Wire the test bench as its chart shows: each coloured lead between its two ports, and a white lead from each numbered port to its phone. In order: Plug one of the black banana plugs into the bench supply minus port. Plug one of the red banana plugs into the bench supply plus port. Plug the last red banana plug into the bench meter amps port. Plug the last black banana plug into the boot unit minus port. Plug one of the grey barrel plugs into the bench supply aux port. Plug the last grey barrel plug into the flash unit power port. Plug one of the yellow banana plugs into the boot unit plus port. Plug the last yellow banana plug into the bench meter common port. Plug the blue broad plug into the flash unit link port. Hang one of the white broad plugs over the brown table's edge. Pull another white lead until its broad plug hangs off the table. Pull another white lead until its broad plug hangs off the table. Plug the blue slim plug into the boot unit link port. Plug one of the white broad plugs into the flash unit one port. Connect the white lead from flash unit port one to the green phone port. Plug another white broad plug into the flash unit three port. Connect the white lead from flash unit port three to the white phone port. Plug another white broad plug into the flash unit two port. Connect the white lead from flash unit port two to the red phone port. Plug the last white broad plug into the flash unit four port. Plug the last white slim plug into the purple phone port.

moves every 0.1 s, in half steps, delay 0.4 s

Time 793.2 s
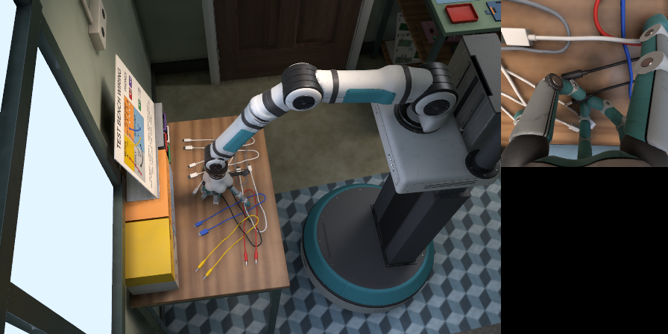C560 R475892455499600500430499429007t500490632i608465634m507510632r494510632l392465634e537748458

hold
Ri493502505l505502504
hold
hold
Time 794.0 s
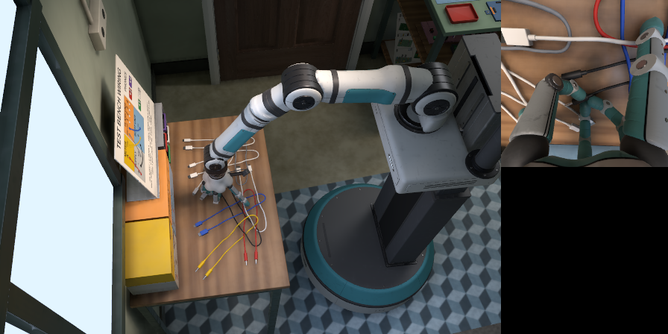C560 R474892455500600500430500429007t500490632i606466636m507510632r494510632l396466637e537748458

R513400494500520500500i494502503
R527394481500546498500i495502503m494491493r504493494
R538394472500568498500t500511492i496501502m493490492r505492493
R546396467500580498500t500512490i496501502m493489491r506491492
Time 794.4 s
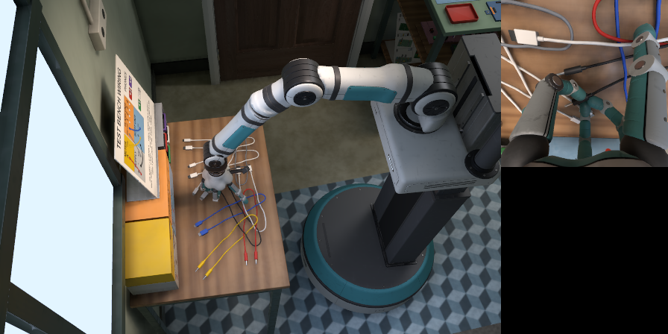C560 R474885455499600500430500429007t500490632i600468640m507510632r494510632l400468640e537744458

R549398466500588500500m492489490r506490491
R549400464500590502500i497501501
R551400464498590502500i497501501
R551398464498588504500
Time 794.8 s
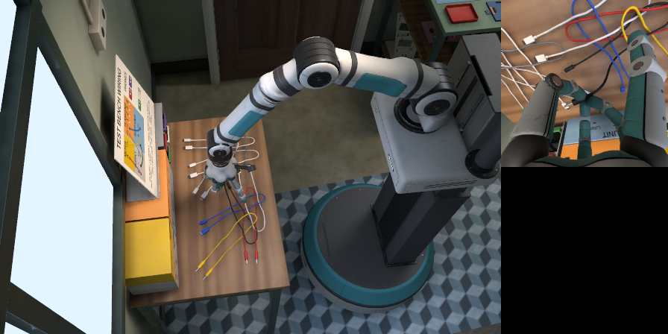C560 R482860450500600501405500468007t500490632i593470643m507511633r494510632l400468640e546718455

R551398466495588505500
R551400466493588507500
R551400466491586507500
R551398466491584507500
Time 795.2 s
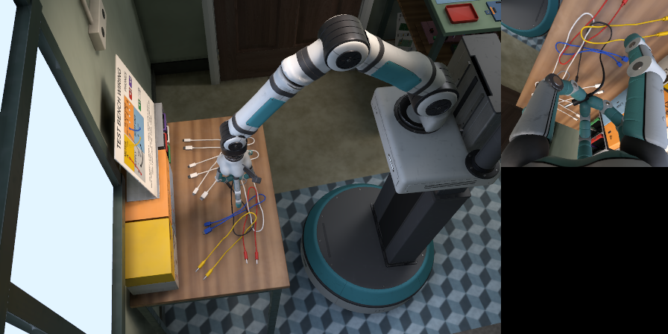C560 R491841443498600501404498527007t500490632i590471645m507511633r494510632l400468640e556703453

R544398471489574509500
R535396478489560509500
R526398485491542509500
R517400492493526507500
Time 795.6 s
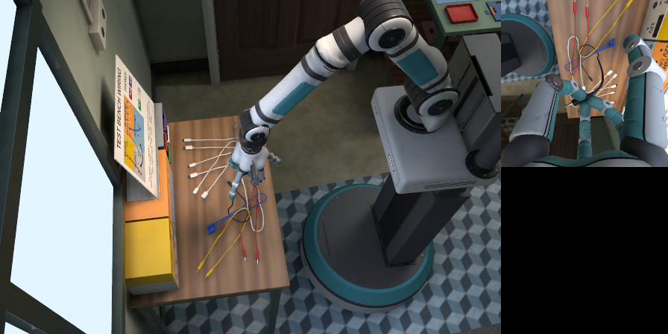C560 R502819435492600499440496580007t500490632i589471645m507511633r494510632l400468640e575686452

R510402497493514507500
R504400499495506507500
R502400502497502508500
R502400502499500508500
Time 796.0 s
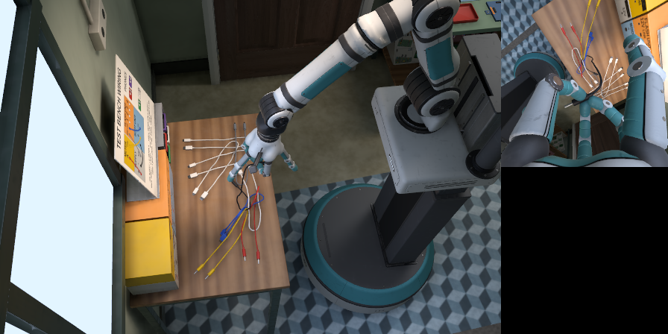C560 R509797430483599497477499597007t500490632i589471645m507511633r494510632l400468640e595675454

R504402502499498508500
R502400502497498508500
R493410507497500506500
R476428511500502504500
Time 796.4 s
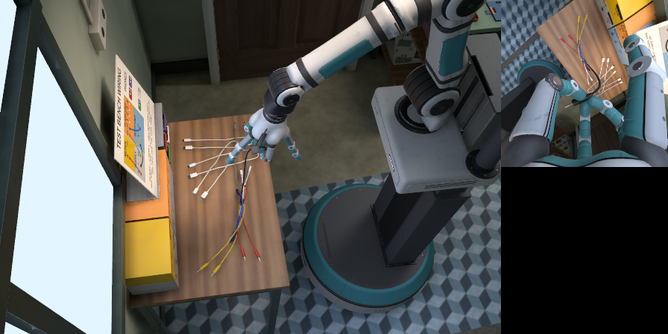C560 R509775429477597494481501598007t500490632i589471645m507511633r494510632l400468640e610671458

R462456513
R450482516502502498500
R445500517
R445510517502500498500
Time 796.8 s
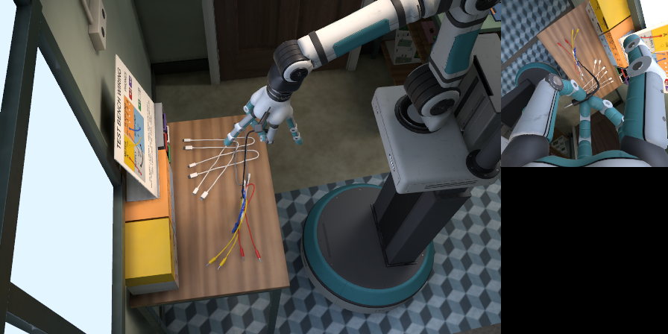C560 R507754430472596493481502598007t500490632i589471645m507511633r494510632l400468640e620670461

R447510518502500498500
R447510518502502498500
R449510518
R449512518502500500500
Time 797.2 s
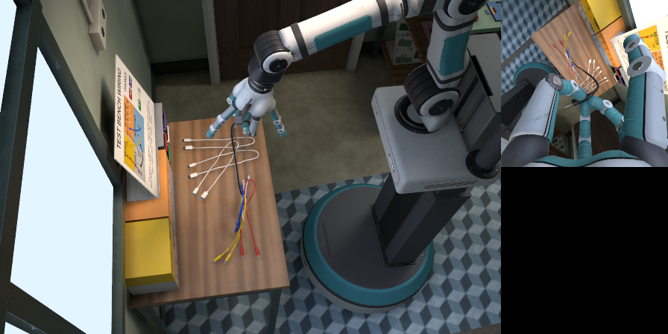C560 R497752432473596494482501598007t500490632i589471645m507511633r494510632l400468640e612670459

R449510518
R447510518
R447510518
R449510518502500500500
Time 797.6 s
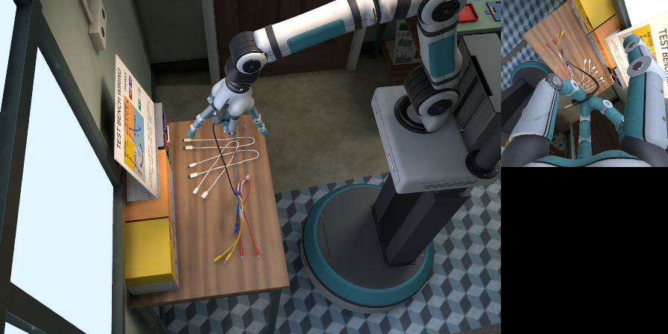C560 R485755436475597496483500598007t500490632i589471645m507511633r494510632l400468640e600673458

R449512518
R449514518500498502500
R460520515
R472526511
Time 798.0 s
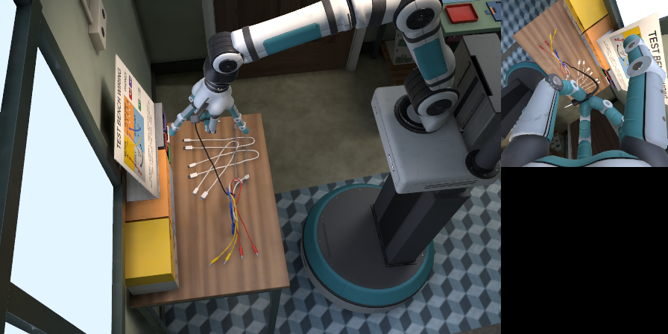C560 R473758439476597497482499598007t500490632i589471645m507511633r494510632l400468640e589677457

R485532506502500502500
R496536503
R502534502
R504528502
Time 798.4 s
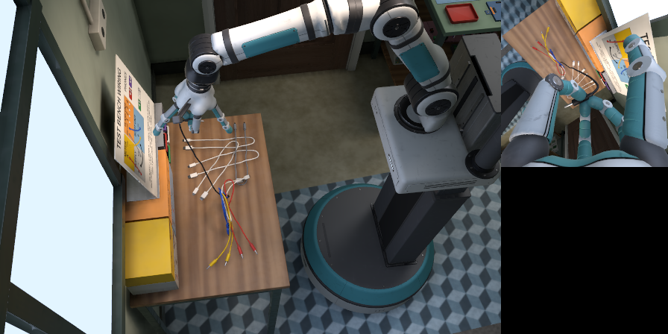C560 R462763442476597497482499598007t500490632i589471645m507511633r494510632l400468640e577684457

R504518502
hold
hold
Rt500510492m493490491r504492493
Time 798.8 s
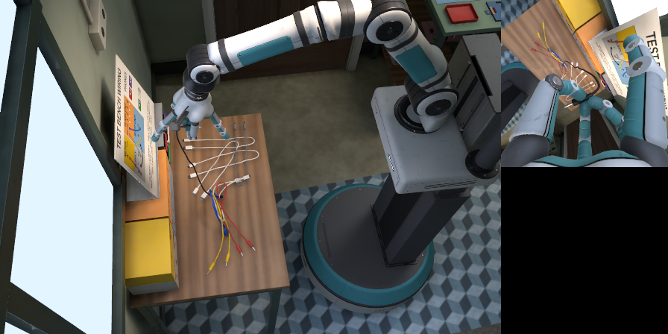C560 R461770442475597498482498598007t500490632i589471645m507511633r494510632l400468640e575685456

Rt500508494m494491493r503493495
R501498504m494491492
hold
Rr504493494
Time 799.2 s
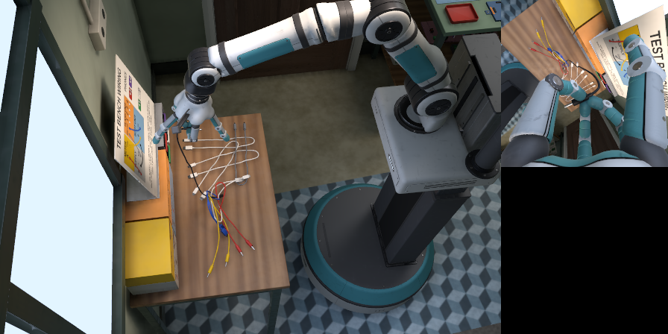C560 R461772442475597498482498598007t500490632i589471645m507511633r494510632l400468640e575685456

hold
hold
hold
R510486501
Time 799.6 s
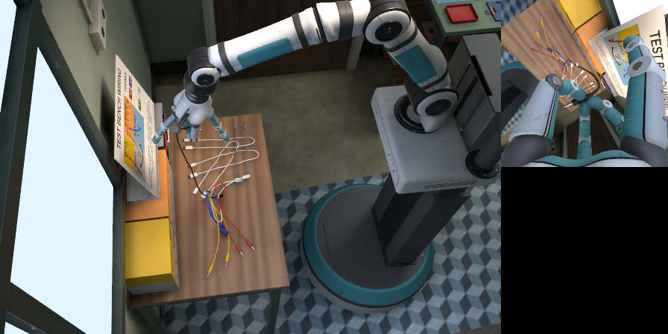C560 R461772442475597498482498598007t500490632i589471645m507511633r494510632l400468640e575685456

R518472498
R531450496
R539434497498500500500
R543426495t500509493m493491492
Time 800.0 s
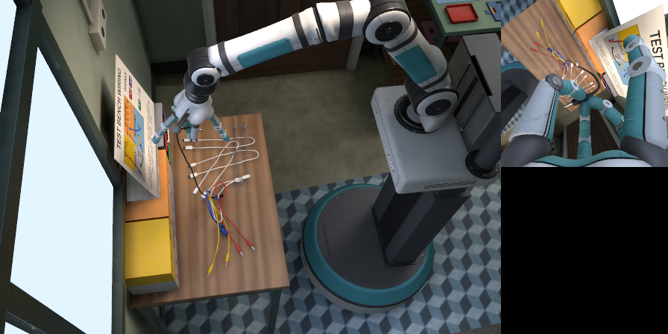C560 R461771442475597498482498598007t500490632i589471645m507511633r494510632l400468640e575685456

R545424496498500502500
R545422496t500510492m493490491r505492493
R545422496t500511491m492489490r506491492
R543424493498500502500t500512490m492488489r506490491
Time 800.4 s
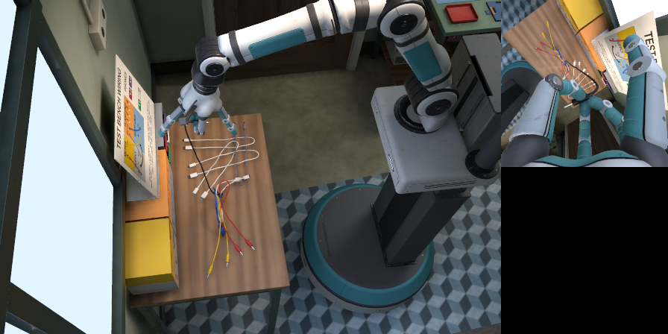C560 R469758441475597497482498598007t500490632i589471645m507511633r494510632l400468640e584679457

R543424493
R545422496498500502500
R545422496498500504500
R545426496498500504500
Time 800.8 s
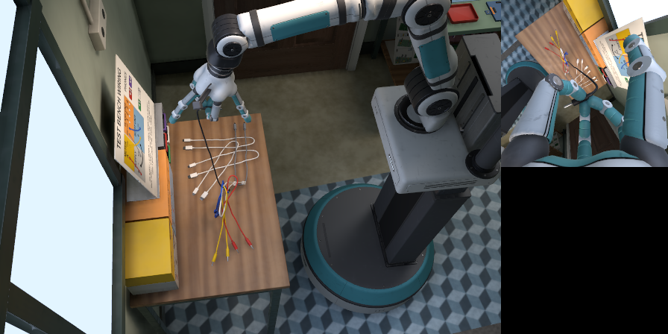C560 R478742439473596496482499598007t500490632i589471645m507510633r494509632l400468640e595674458

R543430495500500504500
R532446498
R520462499498500502500
R510482501
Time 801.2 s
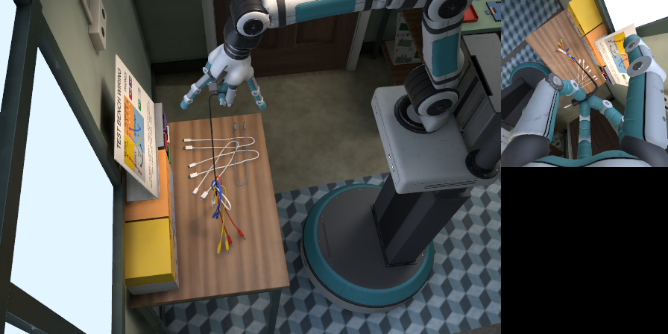C560 R487726437471595494481500598007t500490632i589471645m507510633r494509632l400468640e606671459

hold
R503498504
hold
hold
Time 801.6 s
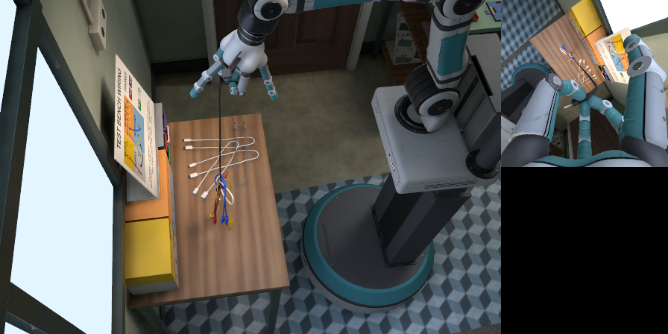C560 R492718436469595494482501598007t500490632i589471645m507510633r494509632l400468640e610671460

hold
hold
hold
hold
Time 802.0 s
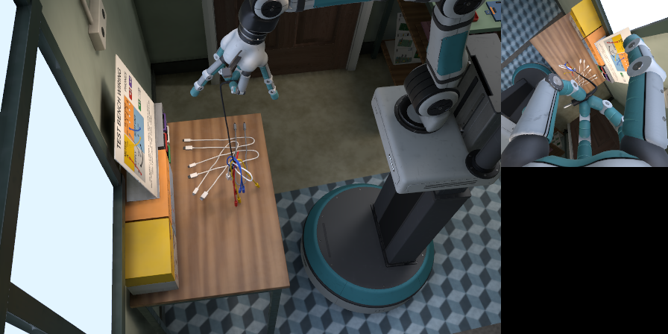C560 R492718436469595494482501598007t500490632i589471645m507510633r494509632l400468640e611671460

hold
hold
hold
hold
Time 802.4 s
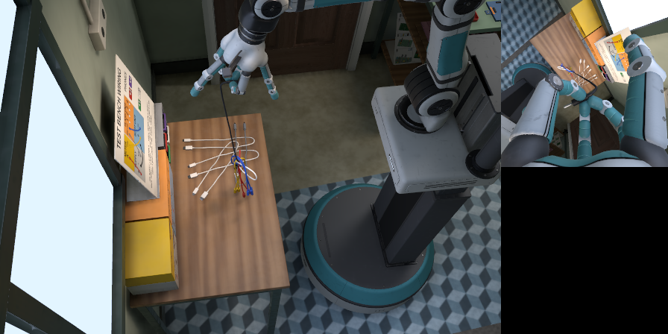C560 R492718436469595494482501598007t500490632i589471645m507510633r494509632l400468640e611671460

hold
hold
hold
hold
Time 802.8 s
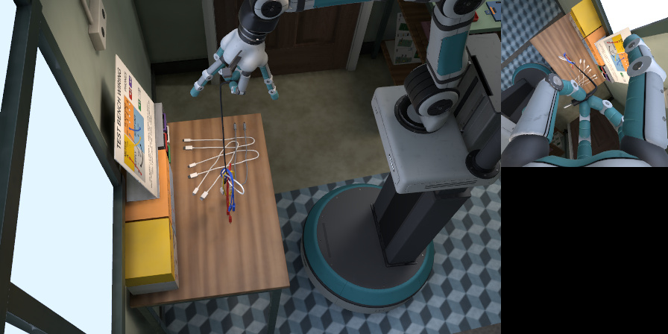C560 R492718436469595494482501598007t500490632i589471645m507510633r494509632l400468640e611671460

hold
hold
hold
hold
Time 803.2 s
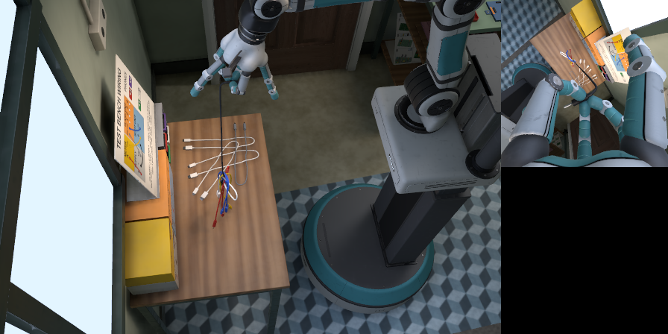C560 R492718436469595494482501598007t500490632i589471645m507510633r494509632l400468640e611671460

hold
hold
hold
Rr507491491
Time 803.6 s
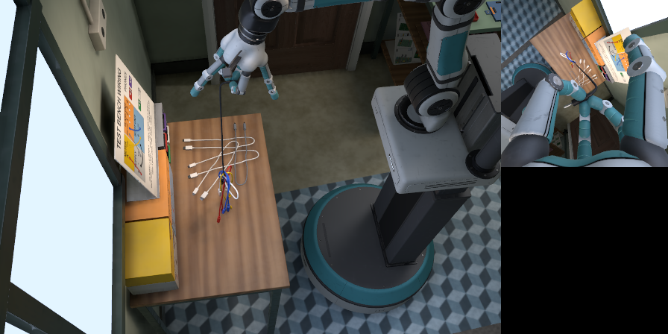C560 R492718436469595494482501598007t500490632i589471645m507510633r494509632l400468640e611671460

hold
hold
hold
hold
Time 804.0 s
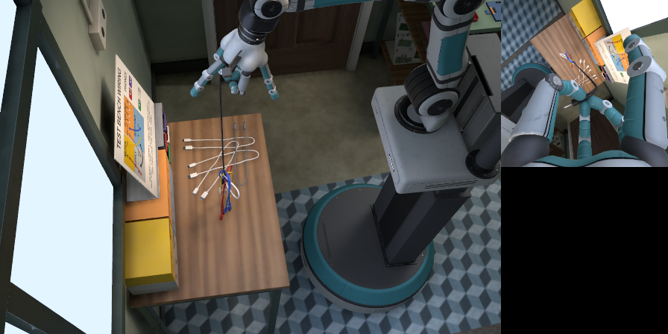C560 R492718436469595494482501598007t500490632i589471645m507510633r494509632l400468640e611671460

hold
hold
hold
hold
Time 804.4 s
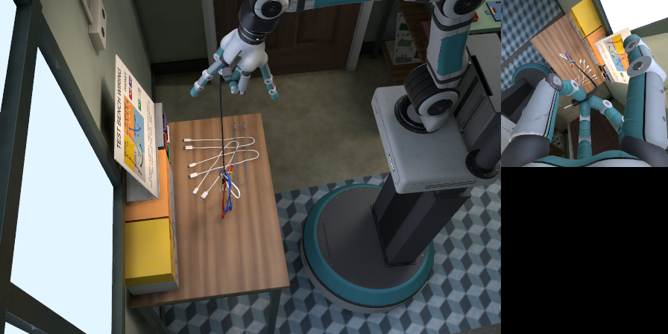C560 R492718436469595494482501598007t500490632i589471645m507510633r494510632l400468640e611671460

hold
hold
hold
hold
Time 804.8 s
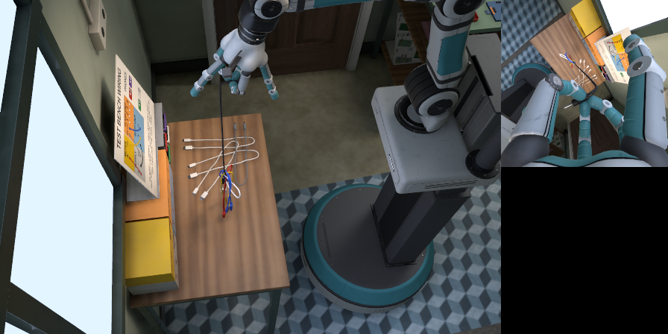C560 R492718436469595494482501598007t500490632i589471645m507510633r494510632l400468640e611671460

hold
hold
R518496498
R533496492
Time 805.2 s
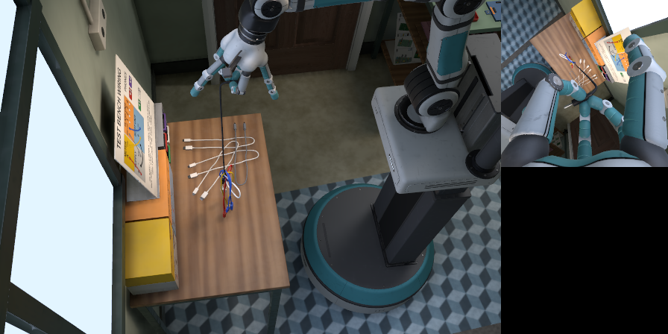C560 R492718436469595494482501598007t500490632i589471645m507510633r494510632l400468640e611671460

R548496486
R557498481498500498500
R563498480
R563496480498500498500
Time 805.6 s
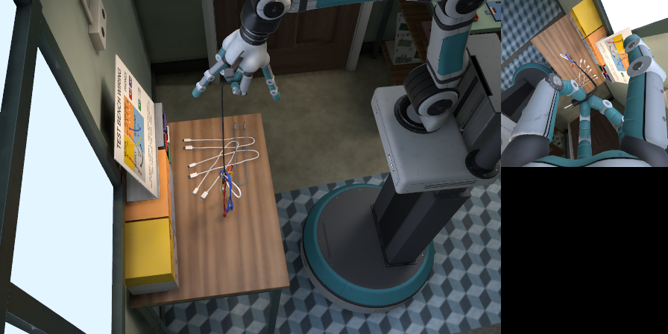C560 R494718436469595494481501598007t500490632i589471645m507510633r494510632l400468640e612670460

R563496480496500500500
R561500479
R553510482
R538520487498498500500
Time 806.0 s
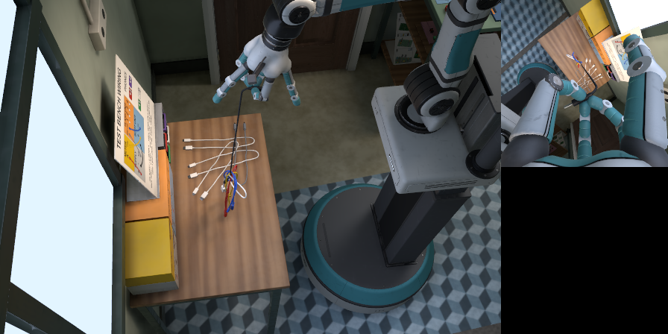C560 R506718431470595493481501598007t500490632i589471645m507510633r494510632l400468640e621669462

R504532497
R477542507500500498500
R462548511
R460546513
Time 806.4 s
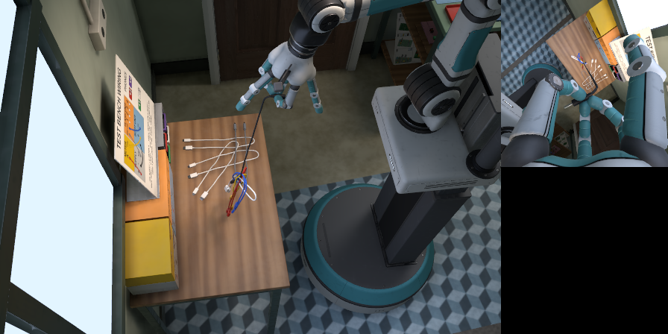C560 R519720426470595491481503598007t500490632i589471645m507510633r494510632l400468640e633670465

R462544513502500500500
R464542512
R462542511
R462544513
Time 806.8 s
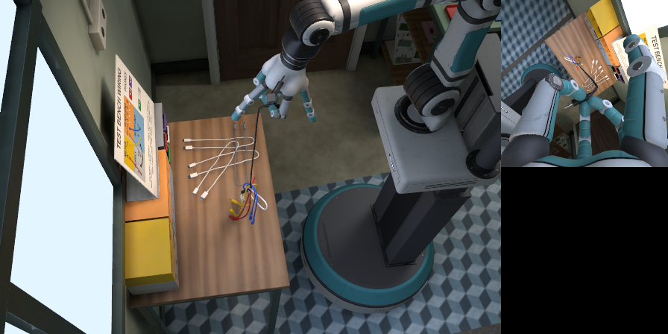C560 R513729427471595491481503598007t500490632i589471645m507510633r494510632l400468640e629669464

R464544514
R466544512502500500500
R466544512m492488488
R466546512502500500500
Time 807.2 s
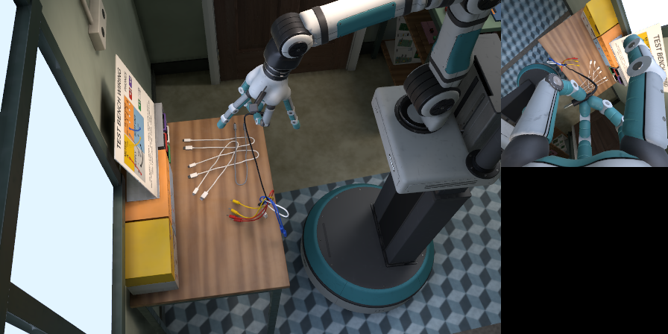C560 R504739429471595492481502598007t500490632i589471645m507510633r494510632l400468640e621669462

R466546512500500498500
R469546510500500498500t499510492m493489489r506492493
R470546510502500498500t499508494m494490491r504494494
R470544510502500496500
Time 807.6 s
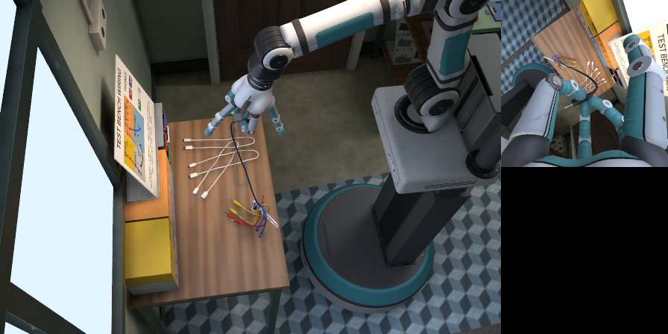C560 R496749431472596493481501598007t500490632i589471645m507510633r494510632l400468640e613670459

R470544510500500496500
R472544511500500496500r504494495
R475544509502500496500
R475546509502500496500
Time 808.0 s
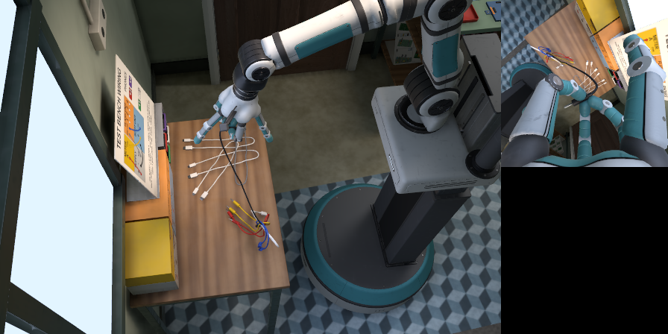C560 R488761433475597495481500598007t500490632i589471645m507510633r494510632l400468640e600673457

R473546509500502496500
R472546511500500496500
R473546509500500496500
R475546509500500496500
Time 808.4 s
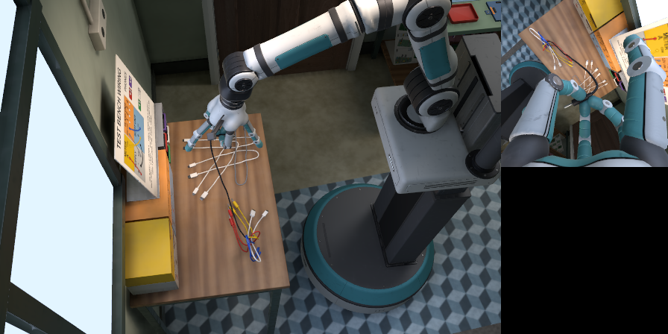C560 R482770434478597496481500598007t500490632i589471645m507510633r494510632l400468640e592676456

R475546509500500496500
R475544509500500496500
R479536507
R485526506
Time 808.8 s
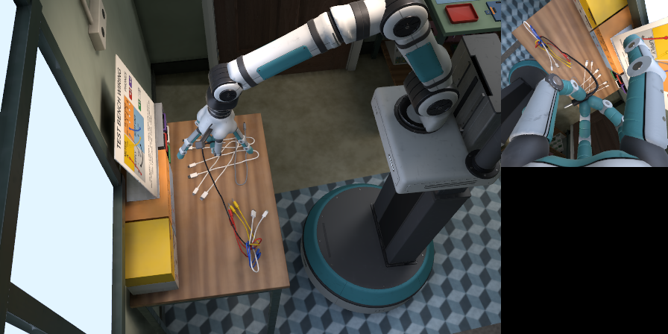C560 R475782436482598497481500598007t500490632i589471645m507510633r494510632l400468640e580682455

R493512505500500500500
hold
hold
hold
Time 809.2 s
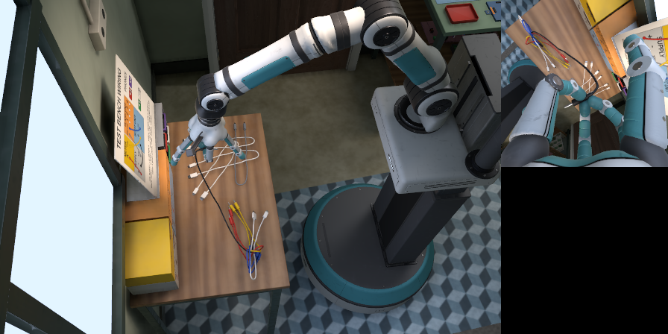C560 R470790436484599497481500598007t500490632i589471645m507510633r494510632l400468640e573686454

hold
hold
hold
hold
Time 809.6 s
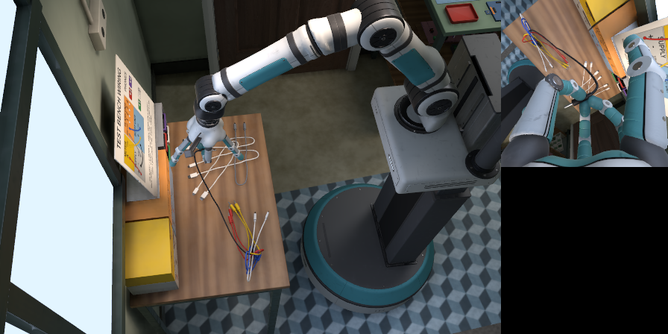C560 R470791437485599497481500598007t500490632i589471645m507510633r494510632l400468640e572688454

R505512507
R510530513500502498500
R517558522501504494500
R523582529501506490500
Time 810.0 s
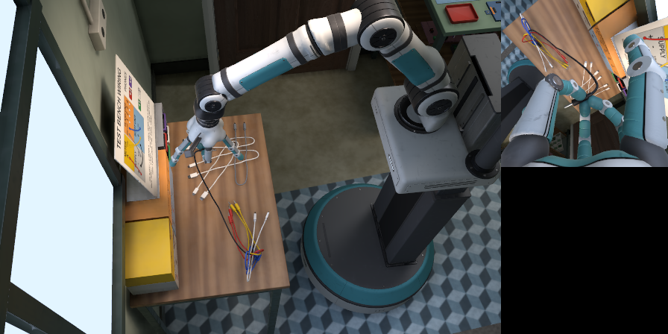C560 R470791437484599497481500598007t500490632i589471645m507510633r494510632l400468640e572688454

R530600532501508490500
R538608533501508490500
R546608532501506492500
R553606527501504492500m494491491
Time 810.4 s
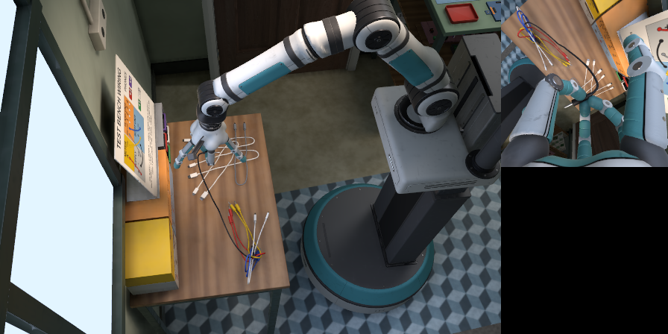C560 R473803441489599498484500599007t500490632i589471645m507510633r494510632l400468640e568691454

R562604524501502494500t499509493m493490490r505493493
R568600521500500496500t499508494m494491491r505494494
R572596519500500496500t499509493m493490490r505493493
R576594518t499510492m493489490r506492493
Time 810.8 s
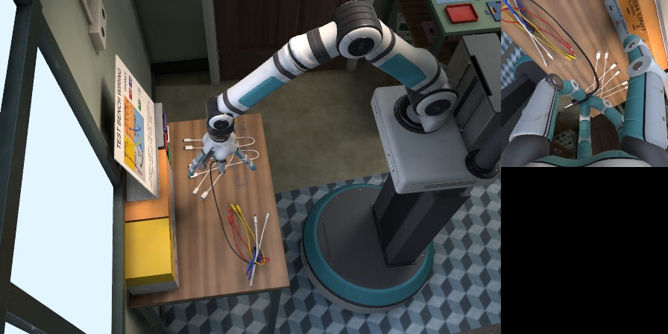C560 R481825446495600499488500599007t500490632i589471645m507510633r494510632l400468640e562695455

R583590514t499508494m494491491r504494494
R589586511t499509493m493490490r505493493
R596580510t499510492m492489490r506492493
R596574510500500502500t499512491m492488489r506491492
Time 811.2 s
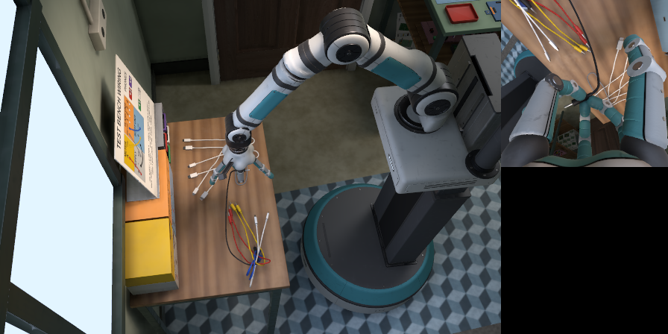C560 R495847451499600500489500599007t500490632i589471645m507510633r494510632l400468640e557701456

R584560508499500508500t499508494m494491491r504494494
R572548507498498514500t499508494
R566544506498498518500t499508494
R572546507499500524500t499508494
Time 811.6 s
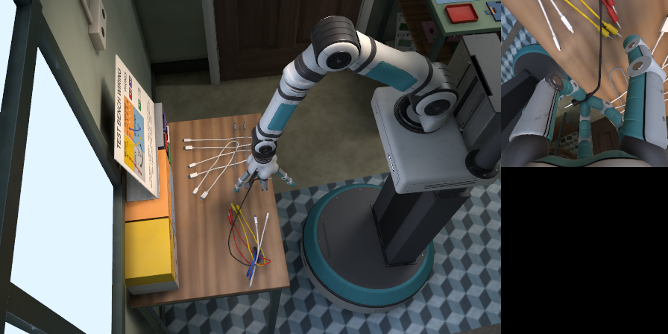C560 R515866453499600500489500599007t500490632i589471645m507510633r494510632l400468640e552707456

R576548507498500530500
R569550509496500536500t499509493m493490491r505493494
R558554507495500538500t499510492m492489490r506492493
R540560505495500540500t499512491m492488489r506491492
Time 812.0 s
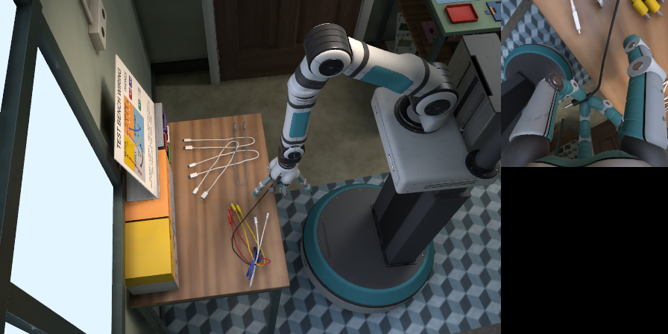C560 R532879455485599499488500599007t500490632i589471645m507510632r494510632l400468640e548715456

R522564503495500540500
R510562501495500540500
R504558502497500538500t499511491
R502544502498500530500
